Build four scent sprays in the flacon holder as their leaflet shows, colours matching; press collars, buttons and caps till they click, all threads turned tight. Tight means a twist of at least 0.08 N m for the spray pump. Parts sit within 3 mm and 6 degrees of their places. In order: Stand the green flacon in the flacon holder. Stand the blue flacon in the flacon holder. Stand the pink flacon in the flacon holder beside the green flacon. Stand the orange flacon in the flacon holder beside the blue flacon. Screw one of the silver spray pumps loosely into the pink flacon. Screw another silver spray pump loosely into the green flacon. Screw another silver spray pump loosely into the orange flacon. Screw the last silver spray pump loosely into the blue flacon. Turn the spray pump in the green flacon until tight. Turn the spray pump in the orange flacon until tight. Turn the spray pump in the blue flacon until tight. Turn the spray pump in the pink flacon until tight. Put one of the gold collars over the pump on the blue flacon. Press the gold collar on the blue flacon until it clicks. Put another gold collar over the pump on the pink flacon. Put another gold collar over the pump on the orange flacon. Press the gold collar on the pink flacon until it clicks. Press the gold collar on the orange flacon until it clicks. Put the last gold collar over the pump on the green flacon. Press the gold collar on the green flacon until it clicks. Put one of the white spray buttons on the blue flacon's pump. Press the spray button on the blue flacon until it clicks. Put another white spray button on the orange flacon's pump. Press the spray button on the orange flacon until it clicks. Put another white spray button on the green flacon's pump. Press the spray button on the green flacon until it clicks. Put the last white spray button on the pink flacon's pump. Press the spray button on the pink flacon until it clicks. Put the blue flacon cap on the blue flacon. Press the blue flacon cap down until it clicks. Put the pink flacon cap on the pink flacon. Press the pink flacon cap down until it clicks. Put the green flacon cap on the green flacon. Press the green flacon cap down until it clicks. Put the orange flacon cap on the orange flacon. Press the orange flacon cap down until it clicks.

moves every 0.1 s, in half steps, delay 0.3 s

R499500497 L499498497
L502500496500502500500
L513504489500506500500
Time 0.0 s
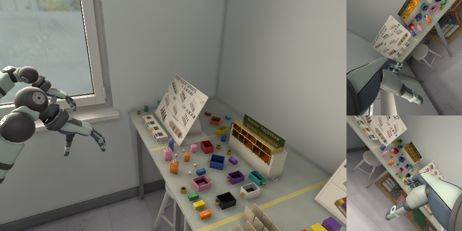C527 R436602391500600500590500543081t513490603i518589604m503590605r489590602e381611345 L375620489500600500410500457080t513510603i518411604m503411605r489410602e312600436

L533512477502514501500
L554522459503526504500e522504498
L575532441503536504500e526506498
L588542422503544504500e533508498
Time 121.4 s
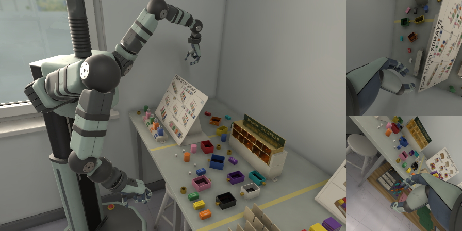C527 R472653388500600500592500538048t513509605i520569605m506570605r492533555e457542383 L525586589440577520420442486029t512482604i520440605m505440605r492466555e483514530

L520582525514430491500e548556521
L518590530515424489500e546562526
L513592534519418486500
L505596542522414485500
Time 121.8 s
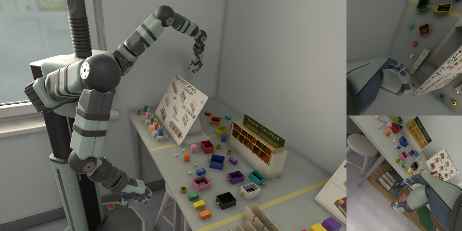C527 R472653388500600500592500538048t513509605i520569605m506570605r492533555e457542383 L530602592439579498433447448029t512482604i520440605m505440605r492466555e492523534

L498594549526414483500
L491590553528416481500
L484586555529416480500e522572531
L476576558531420480500
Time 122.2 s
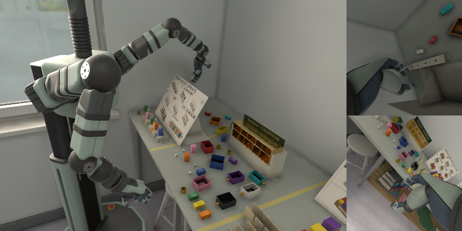C527 R472653388500600500592500538048t513509605i520569605m506570605r492533555e457542383 L533622600455586478473463411029t512482604i520440605m505440605r492466555e500537542

L468566558533426479500
L465554555531434480500
L464544551530442482500
L466532544527450485500
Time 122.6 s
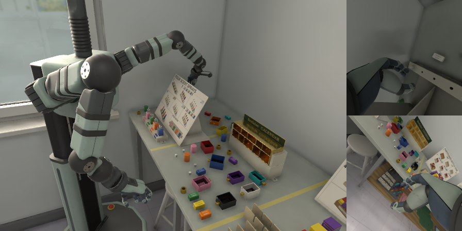C527 R472653388500600500592500538048t513509605i520569605m506570605r492533555e457542383 L530639613481596480525485404029t512482604i520440605m505440605r492466555e503551549

L470524537523460487500
L477514526518472490500
L484506515511482495500
L489502505
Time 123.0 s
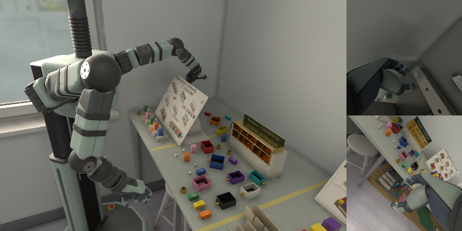C527 R472653388500600500592500538048t513509605i520569605m506570605r492533555e457542383 L523648623497600495558498419029t512482604i520440605m505440605r492466555e502559555

hold
hold
hold
hold
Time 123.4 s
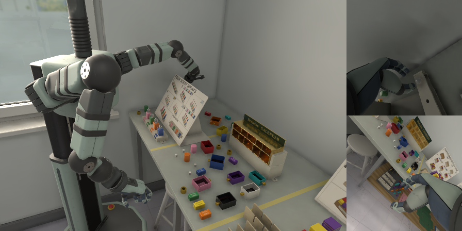C527 R472653388500600500592500538048t513509605i520569605m506570605r492533555e457542383 L521649626500600500564500423029t512482604i520440605m505440605r492466555e502561556

hold
L499496498
L499496496
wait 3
L497510499
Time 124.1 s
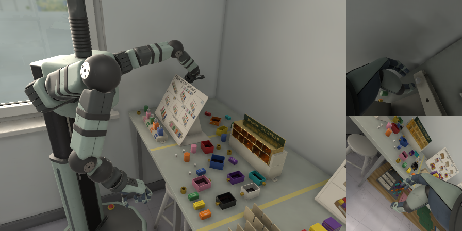C527 R472653388500600500592500538048t513509605i520569605m506570605r492533555e457542383 L522649625500600500564500423029t512482604i520440605m505440605r492466555e502561556

L496520499
L496514499
hold
hold
L497498499
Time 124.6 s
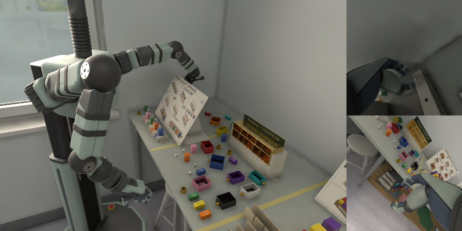C527 R472653388500600500592500538048t513509605i520569605m506570605r492533555e457542383 L521651625500600500564500423029t512482604i520440605m505440605r492466555e502562556

hold
hold
hold
L498516501
L498532501
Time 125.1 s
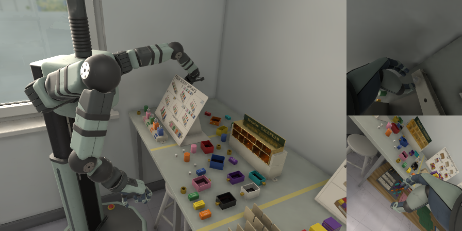C527 R472653388500600500592500538048t513509605i520569605m506570605r492533555e457542383 L522652626500600500564500423029t512482604i520440605m505440605r492466555e502563556

L496540501
L496534501
L497520499
hold
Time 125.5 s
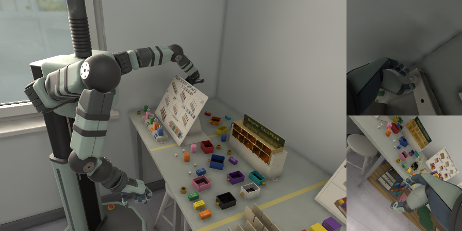C527 R472653388500600500592500538048t513509605i520569605m506570605r492533555e457542383 L522657626500600500564500423029t512482604i520440605m505440605r492466555e502568557

hold
hold
L496498499t500498500i500502500m500501500
L496500499t500495500i500505500m500504500
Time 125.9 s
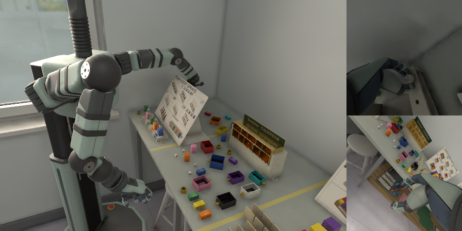C527 R472653388500600500592500538048t513509605i520569605m506570605r492533555e457542383 L522660626500600500564500423029t512482604i520440605m505440605r492466555e502571557

Li500505500
Lt500496500i500506500m500504500
Lt500496500i499505500m500504500
Lt500496500m500504500
Lt501500500m499500500
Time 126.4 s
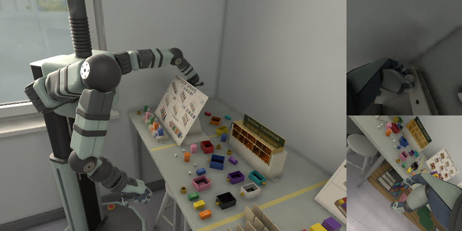C527 R472653388500600500592500538048t513509605i520569605m506570605r492533555e457542383 L521661626500600500564500423021t512477604i520445605m505443605r492466555e502571557

L497494499t501495498i500504498m500501499r500500499
L497478499t501492497i499505498m500502498r500500497
L497458499t500494498i500503499m500502499
L497438497t500494499i499505499m500502500e503452484
